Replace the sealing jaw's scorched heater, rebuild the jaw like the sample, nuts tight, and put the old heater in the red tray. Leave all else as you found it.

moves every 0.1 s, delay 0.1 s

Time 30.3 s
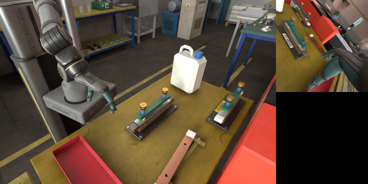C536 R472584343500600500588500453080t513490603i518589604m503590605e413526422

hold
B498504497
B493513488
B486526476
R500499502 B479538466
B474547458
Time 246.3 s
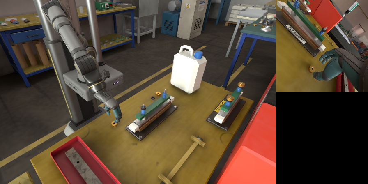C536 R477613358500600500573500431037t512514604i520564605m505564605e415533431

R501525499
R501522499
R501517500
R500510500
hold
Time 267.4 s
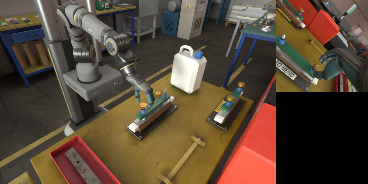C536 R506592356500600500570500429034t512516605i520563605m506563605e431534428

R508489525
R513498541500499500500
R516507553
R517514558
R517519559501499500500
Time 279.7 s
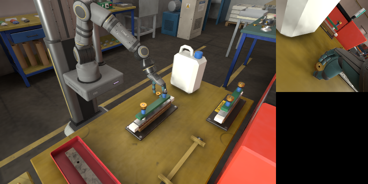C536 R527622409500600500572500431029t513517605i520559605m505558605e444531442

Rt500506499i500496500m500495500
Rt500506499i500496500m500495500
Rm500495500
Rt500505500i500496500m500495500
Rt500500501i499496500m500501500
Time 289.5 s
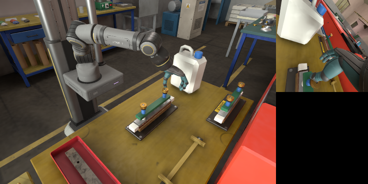C536 R539595384499600500600501502049t519508604i520570605m505570605e442550412

Rt492504500
Rt491502500
R502500496t490500499
R503500494t490499499
R504500492t489497499
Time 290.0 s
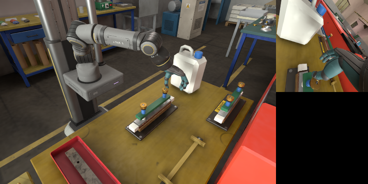C536 R540595384499600500600501502044t516514604i520570605m505570605e442550412

R503500491t490495500
R502500491t492492500
R500500491t495490500
R498500491t497489500
R497500491t500488500
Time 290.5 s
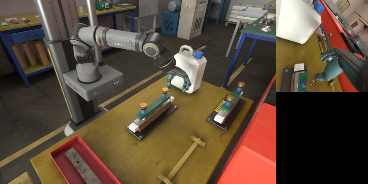C536 R541595381499600500600501502043t507514604i520570605m505570605e445552411

R495500492t502488500
R494500493t504488500
R493500494t505489500
R492500496t506491500
R491500498t507493500
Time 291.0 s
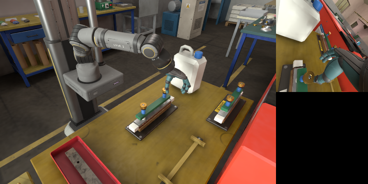C536 R539595378499600500600501502052t507505604i520570605m505570605e444553411

R492500500t508497500
R492500501t508500500
R493499502t507502500
R493499504t506504500
R495499505t505505500
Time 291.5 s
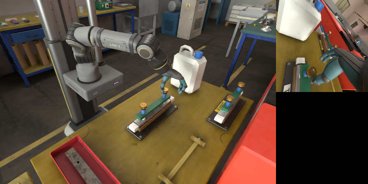C536 R536596378499600500600501502056t513502604i520570605m505570605e441552411

R496499507t504505500
R498499507t503506500
R500499508
R502499508t502507500
R504499507t501507501
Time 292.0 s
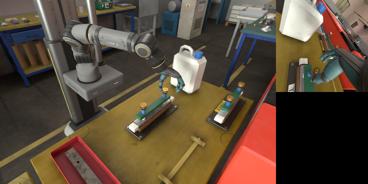C536 R535596381499600500600501502054t515504604i520570605m505570605e439549411

R505499506t501508501
R507499504t500509501
R508500503500500499500t499510500
R509500502t499511500
R509500500t498512500
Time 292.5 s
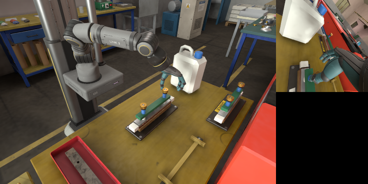C536 R536595383500600500600500502055t516503605i520570605m505570605e439549412

R509500498t497514500
R509500496t495515499
R509500495t494516499
R500500499500500500500t492517499
Rt490516499
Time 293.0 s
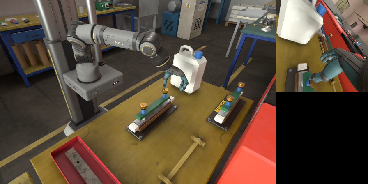C536 R539595383500600500600500502050t519507605i520570605m505570605e442550412

Rt490510498
Rt492502499
Rt495497500
Rt496493501
Rt497490501
Rt498493501i500499500
R500501504t501494501i500494500m500495500
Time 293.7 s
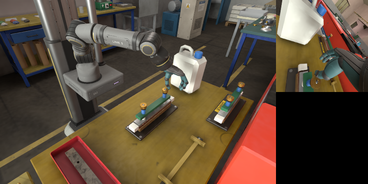C536 R539595384500600500600500502037t511520603i520570605m505570605e441549412

R503501513
R495501515t502494501
R481500509t501500500i499500500m501500500
R471500493t501499500i500499500m501498500
R472501478
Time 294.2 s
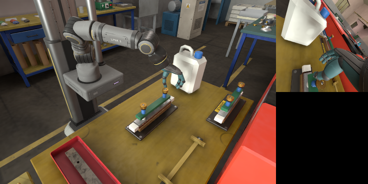C536 R536596387500600500600500502037t512515604i520565605m505566605e439547414

R480502475
R490501482
hold
R499499498
hold
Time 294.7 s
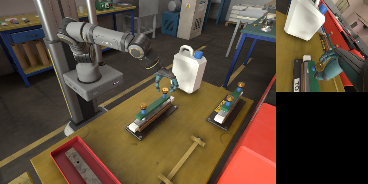C536 R530596381500600500600500502037t513515604i520564605m506564605e434547412

hold
Rt500503500i500497500m500497500
Rt500505500i500496500m500495500
Ri500496500
Rt500504500i500496500m500495500
Rt500504500i500496500m500495500
Rt500504500i500496500
Rt500504500i500496500m499500500
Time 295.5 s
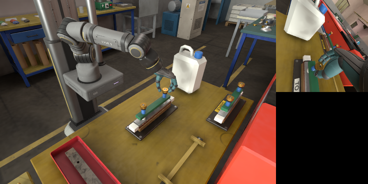C536 R530596381500600500600500502025t513520604i520559605m506558605e434547412

Rt500504500i500496500
Rt500502500i500501500m500501500
Rt500506498i499497499m500496499
Rt501513496i499493498m500492498
Rt502518494i499490497m500490496
R500500500500502500500
R500500499500510500500i498490497m499490496
R500499499500518500500t501517494i498491498m499491497
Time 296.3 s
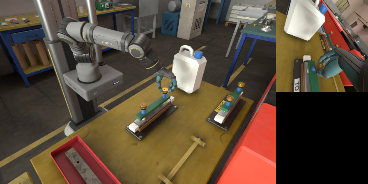C536 R530596381500600500600500501018t513525604i521555605m506556605e434547412

R499499499500525500500
R499499499500527500500
R499499499500528500500
R500500499500528500500
R499500498500528500500t506517495
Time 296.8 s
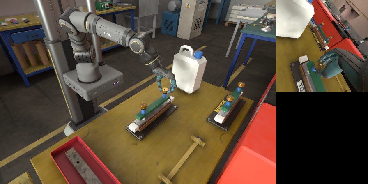C536 R530596381500600501594500466017t510525604i520554605m505556605e435539421

R499499498499527500500
R499499498499522500500
R499499498499516500500
R500500499500497500500
Rt508517494m500490496
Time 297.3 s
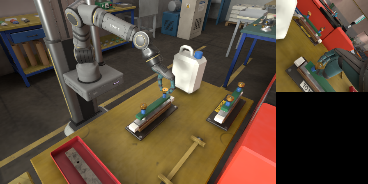C536 R530596381500600500579500439017t509525604i520554605m505556605e439534431

hold
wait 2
Rt505514496i499494498m499493498
R499501499t502505499i499498499m500498499
Rt500499500i500501500m500501500
Rt500499500i500501500m500501500
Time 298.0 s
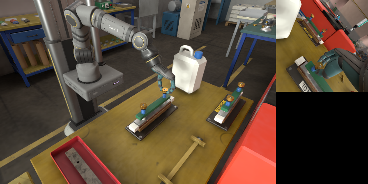C536 R530596381500600500584500445018t511524604i521554605m505556605e438535429

R500500499t501498500i500502500m500502500
R500499500t501498500i500502500m500502500
R500498500t501494500i500506500m500506500
R500495500t501489500i499512500m500511500
R500486500t501484500i499516500m500515500
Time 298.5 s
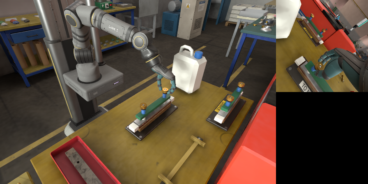C536 R530596381500600500584500445028t511520604i521559605m505561605e438535429

R498475501t501482500i499518500m500517500
R490467509t501485500i500514500m500513500
R479464519i500508500
R467466532
R457473540
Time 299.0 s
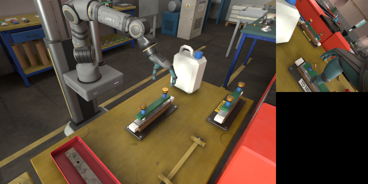C536 R526585385500600500584500445068t512499604i520580605m505580605e436532434

R454484544501500501500
R456491542e509496600
R466494533
R476493523500500499500
R486495513
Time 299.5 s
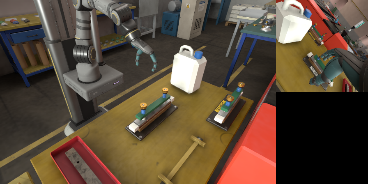C536 R509578401500600500584500445070t512498604i520580605m505580605e434526469

hold
hold
hold
hold
hold
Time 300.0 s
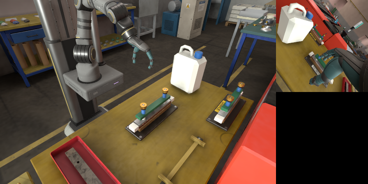C536 R506578403500600500584500445070t512498604i520580605m505580605e433527476

hold
hold
hold
hold
hold
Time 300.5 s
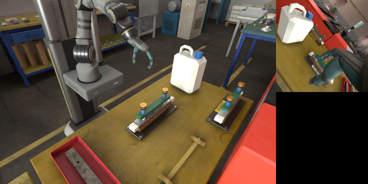C536 R506578403500600500584500445070t512498604i520580605m505580605e433527476

done
